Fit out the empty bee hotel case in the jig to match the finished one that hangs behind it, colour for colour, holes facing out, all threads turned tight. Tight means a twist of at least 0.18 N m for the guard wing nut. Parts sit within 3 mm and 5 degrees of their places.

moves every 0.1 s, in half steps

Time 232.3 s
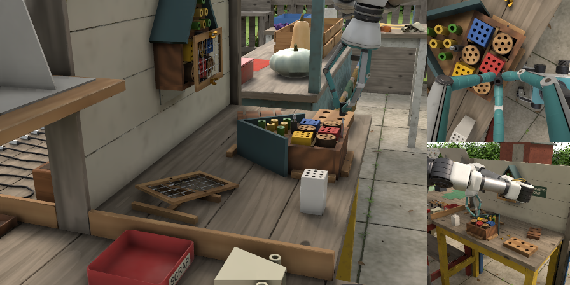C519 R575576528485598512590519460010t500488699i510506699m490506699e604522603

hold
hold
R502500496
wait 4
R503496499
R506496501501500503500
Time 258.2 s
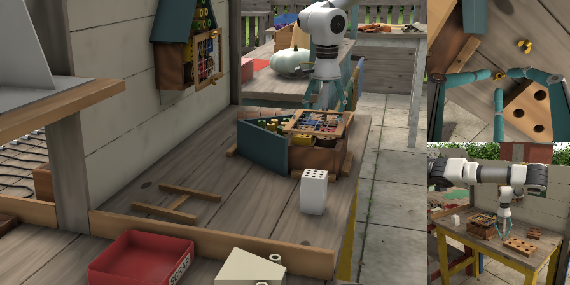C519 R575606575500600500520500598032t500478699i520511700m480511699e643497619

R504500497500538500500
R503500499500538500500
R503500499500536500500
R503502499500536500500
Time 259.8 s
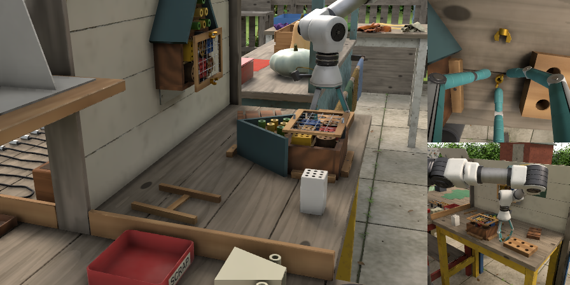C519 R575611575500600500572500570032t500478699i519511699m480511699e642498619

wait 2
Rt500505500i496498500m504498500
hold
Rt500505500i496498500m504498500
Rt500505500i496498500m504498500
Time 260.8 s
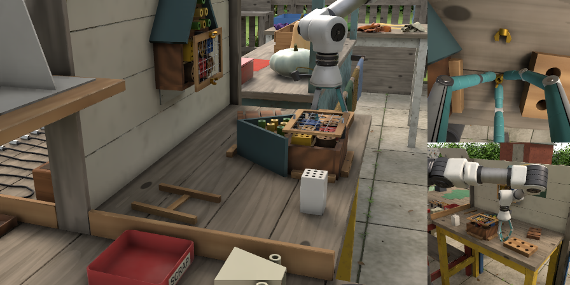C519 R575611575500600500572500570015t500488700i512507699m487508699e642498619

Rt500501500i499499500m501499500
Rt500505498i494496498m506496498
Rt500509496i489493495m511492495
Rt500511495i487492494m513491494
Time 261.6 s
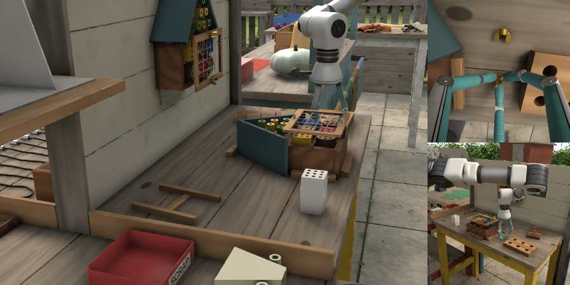C519 R575607575500600500572500570010t500490699i509507698m491506699e644497619

R496368489500480500500
R491350482500462500500i490490496
R482356469500436500500
R471378455500406500500
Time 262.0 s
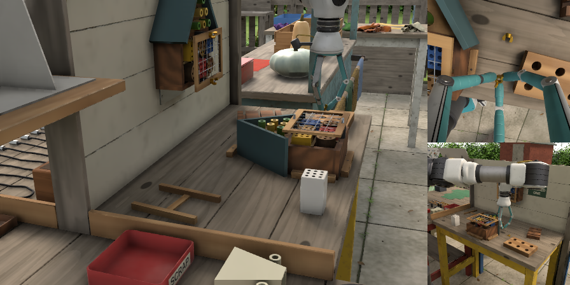C519 R574586573499600500559501581010t500489699i510506699m491506699e648495619

R463412444500384500500
R459448438501370498500
R456474436500366500500
R457490434500364500500i490489495m509491496
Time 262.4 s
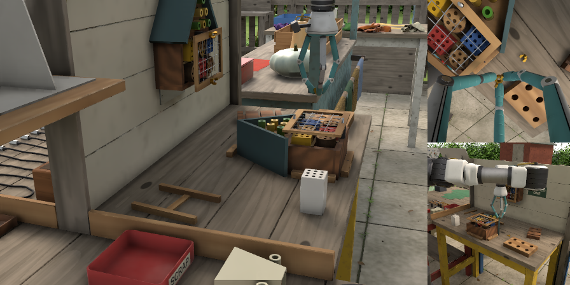C519 R568575564500600500498500600010t500489699i510506699m491506699e638498618

R457496434500364500500
R458498437500362500500
R458498437500362500500
R456498436499362502500
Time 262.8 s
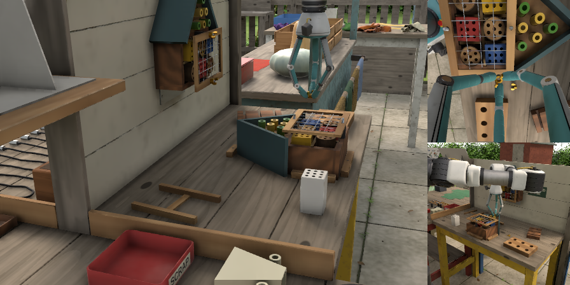C519 R560575555501600500431501573010t500489699i510506699m491506699e625504615

R457498434499364502500
R457498434499364502500i490490495m507491496
R459500438501368503500e436518471
R461504443501378503500
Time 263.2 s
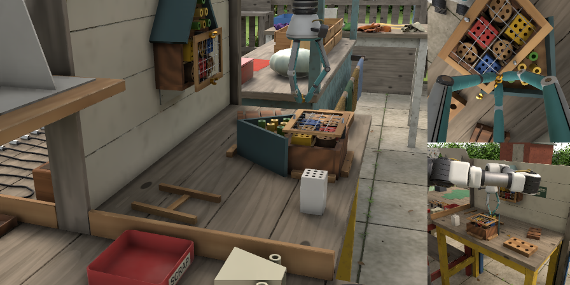C519 R553575545500600499400500508010t500489699i510506699m491505698e613509610

R469510454501400503500
R479518465500428500500
R489518477500454500500
R497514487i491489495
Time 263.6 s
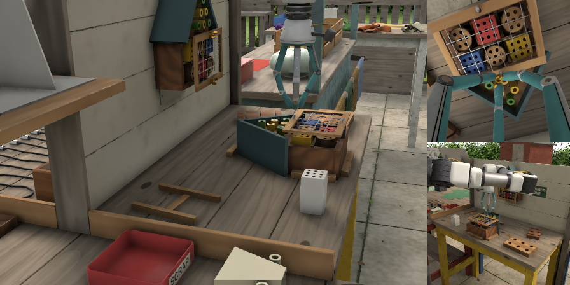C519 R549577539500600500406500465010t500489699i510506699m491505698e606511606

hold
hold
hold
Rt500512496m506492497
hold
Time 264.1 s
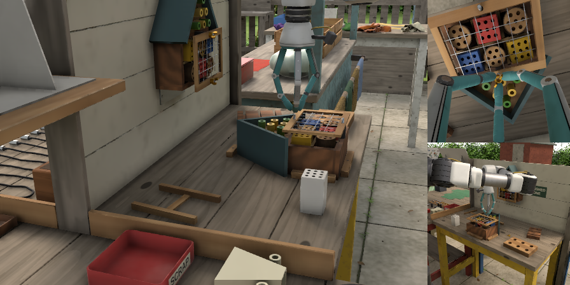C519 R548579538500600500409500459010t500488699i510505698m491505698e606511606

R501498498
R500498500
R500500500
R500502500i492489496
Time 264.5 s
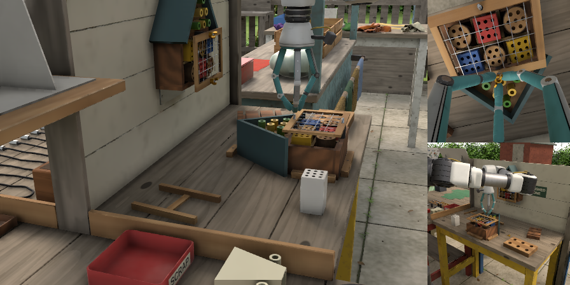C519 R548579539500600500409500459010t500488699i510505698m491505698e606511606

R501506498
R501510498
R502512496
R504512497
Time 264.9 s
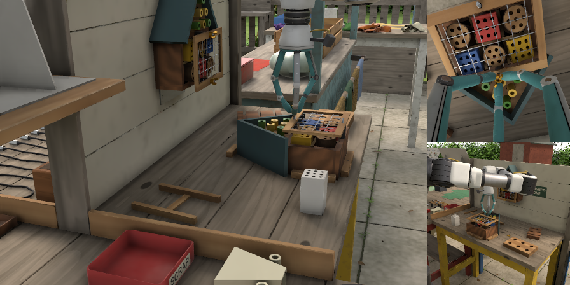C519 R548580539500600500409500459010t500488699i510505699m491505698e606512606

R504512497
R503512499t500513496m505492497
R503510499
hold
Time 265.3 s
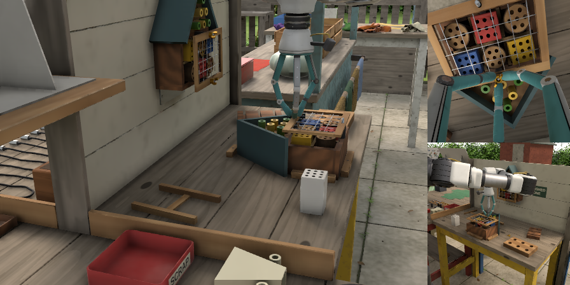C519 R548583539500600500409500459010t500488699i510505699m491505698e606512606

hold
R503500499500548500500
R503500499500596500500
R503500499500638500500i492490496m504491498
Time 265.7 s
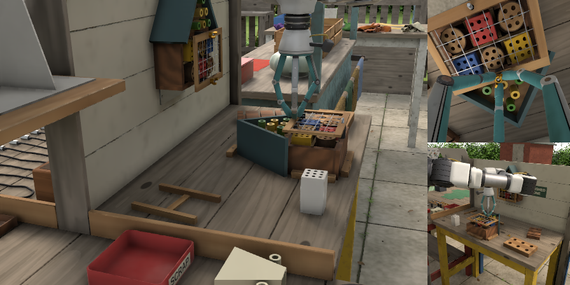C519 R548583539500600499405500468010t500488699i511504699m491506698e606512606

R503500499500656500500
R503500499500662500500i491492496m503489497
R504500500500664500500e505498503
R504500500500664500500
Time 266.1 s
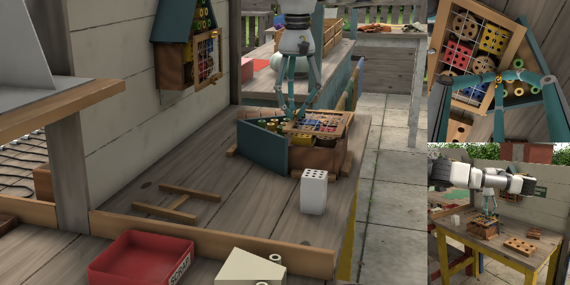C519 R548583539500600499417500556010t500488699i510504699m491506699e606513606

R505500498501664498500
R505500498500664500500
R504500497500664500500
R504500497500664500500
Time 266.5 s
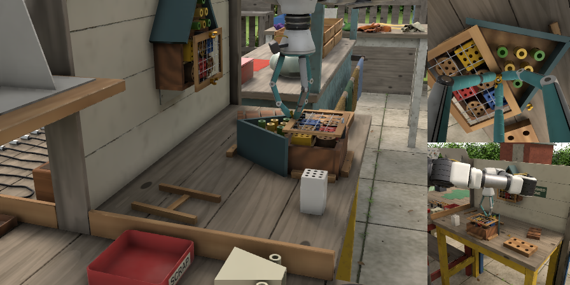C519 R548583539500600499489501599010t500488699i510504699m491506699e606514606

R504500495500664500500
R504500495501664498500
R503500495501664498500e502500501
R503500495501664498500
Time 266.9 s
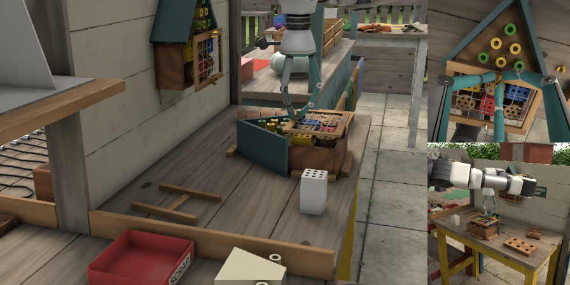C519 R549583539500600499569500572010t500488699i510504699m491506699e606515606

R502500496500664500500
R502500496502664501500
R500500496500664500500
R500500496500664500500
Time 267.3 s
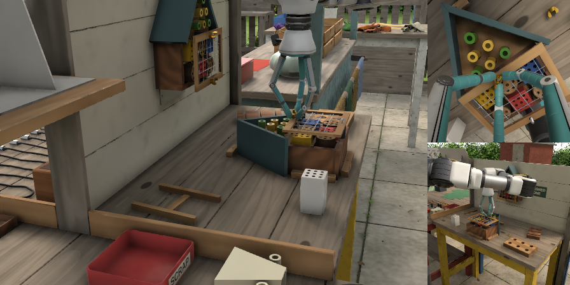C519 R549583538500600500600500493010t500488699i510504698m491506699e606515606

R500500496500664500500
R499500497500664500500
R499500497500664500500e502502501
R499500497500664500500
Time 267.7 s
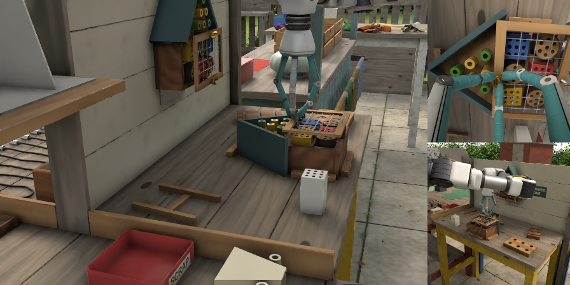C519 R548583538500600500559500419010t500488699i510504699m491506699e606516606

R498500499500664500500
R498500499500664500500
R500500500500656500500
R500500500500616500500
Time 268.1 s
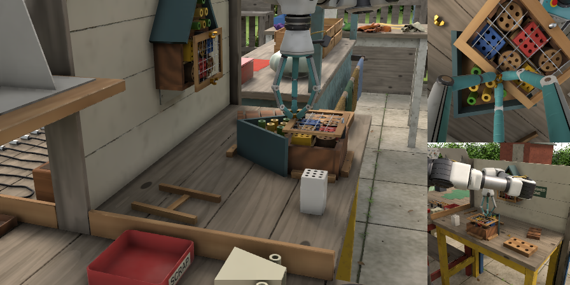C519 R548583538500600500476500403010t500488699i510504698m491506699e606517605

hold
hold
R500500500500510500500
hold
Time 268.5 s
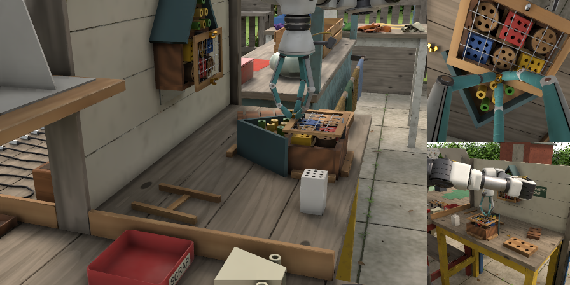C519 R548583538500600500449500414010t500488699i510504698m491506699e606517605

hold
R501498498
hold
Rt501514495i492492496
hold
Rt501512496i493493497m503492498
Rt500505498i497497499m501496499
Rt500499500i501500500m499500500
Rt500499500i501500500m499500500
R503498499t500499500i501501500m498501500
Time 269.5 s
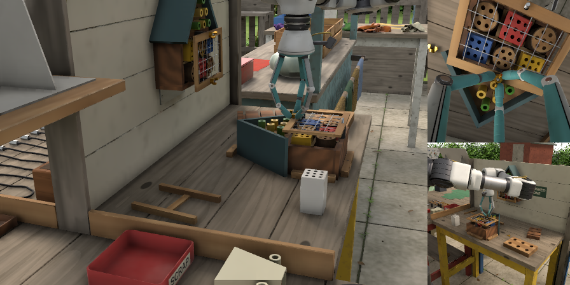C519 R548583538500600500449500414013t500486699i512505699m490507699e606517605

Rt500498500i502501500m497501500
Rt500495500i504502500m495502500
Rt500492500i507505500m492504500
Rm494503501
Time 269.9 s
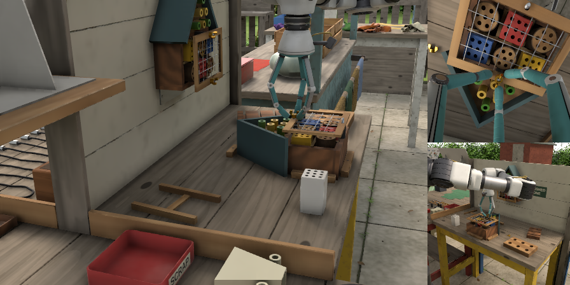C519 R548583539500600500448500414027t500479699i517509699m483510699e606517605

Rm496502501
R502498496500496500500
R504490497500460500500
R503480499500412500500
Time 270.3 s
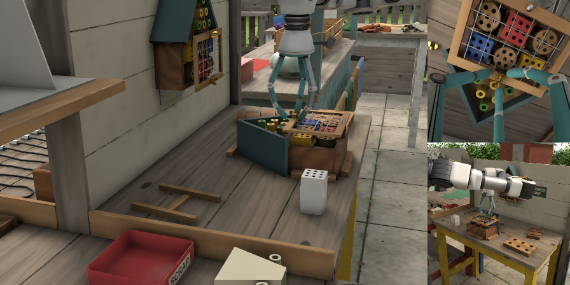C519 R548583538500600500456500410032t500478699i519511699m481511700e606517605

R504478500500372500500
R503484499500350500500
R504492497500342500500
R504496497500338500500
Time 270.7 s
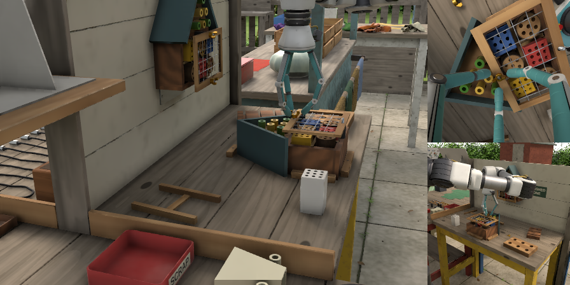C519 R548581539500600500532500405032t500478699i519511699m481511700e606516606

R504498497500336500500
R504498497500336500500
R503498499500336500500e503486504
R501498498500336500500
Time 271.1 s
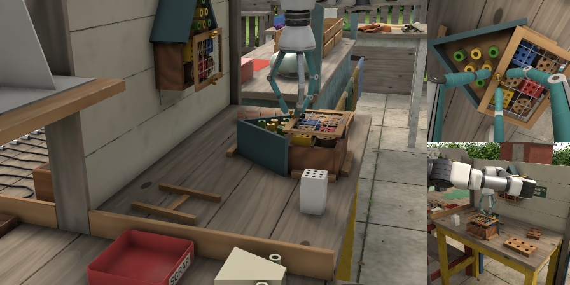C519 R548581539500600500594500465032t500478699i519511699m481511700e606516606

R501496498499336502500
R502498496499338502500
R502496496499338502500
R504498497500338500500
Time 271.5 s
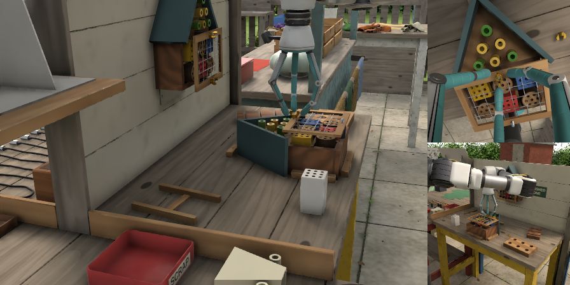C519 R548581539500600500587500549032t500478699i519511699m481511700e606514606

R503498499500336500500
R503498499500336500500
R503498499500336500500
R501496498500336500500
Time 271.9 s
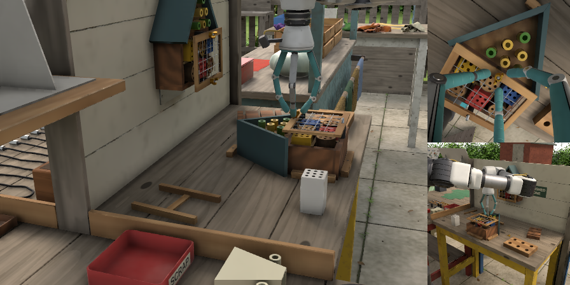C519 R548581539500600500517500598032t500478699i519511699m481511700e606514606

R502498496500338500500
R502498496500338500500e505492504
R504498497500338500500
R503496499500336500500
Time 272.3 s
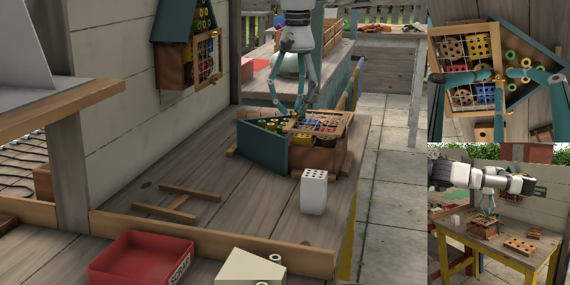C519 R548581539500600500436500577032t500478699i519511699m481511700e606514606

R503496499500336500500
R501498498500336500500
R498500495500336500500
R495504493500344500500
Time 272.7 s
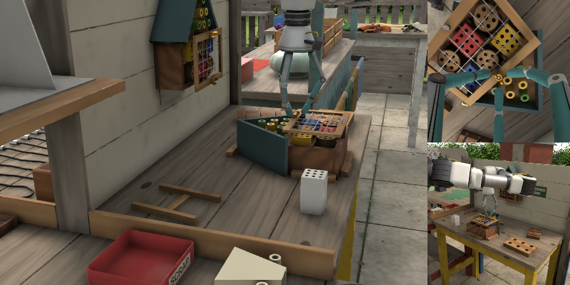C519 R548581539500600500401500510032t500478699i519511699m481511700e606513606

R489504495500416500500
R486504497500512500500e495496497
R488502501500596500500
R494500504500640500500
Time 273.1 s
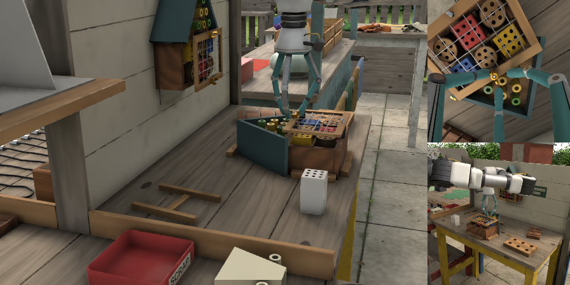C519 R546582539500600500400500501032t500477700i519511699m481511700e604513605

R499498506500656500500
R503498508500662500500
R505498509500664500500
R506498510502664501500
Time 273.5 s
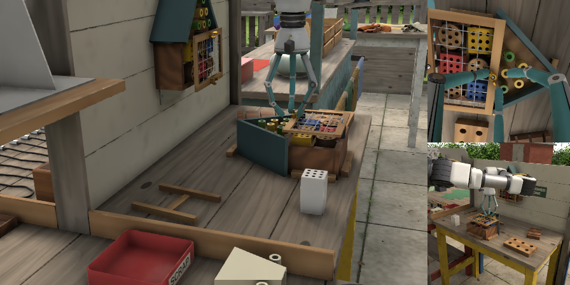C519 R546582540501600500435501576032t500477700i519511699m481511700e605514606

R509498509502664501500t500502500
R510498507502664501500
R513500506502664501500
R515500505502664501500
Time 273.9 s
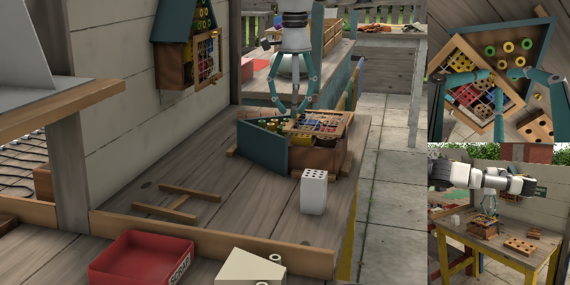C519 R548582541500600500517500598032t500477700i519511699m481511700e607514607

R516498503502664501500e517492511
R520498501502664501500t500502499
R520498496500664500500
R519498494500664500500
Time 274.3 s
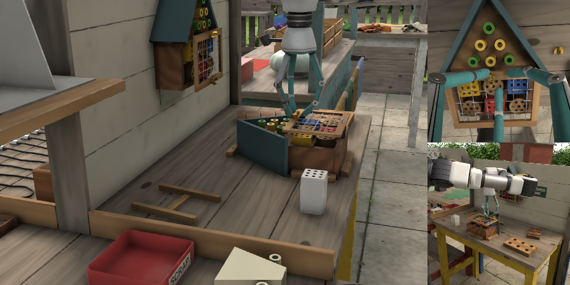C519 R550582541500600500581500559032t500477699i519511699m481511700e609514608

R519498489500664500500
R518498486502664501500
R516498481502664501500
R511498478500664500500
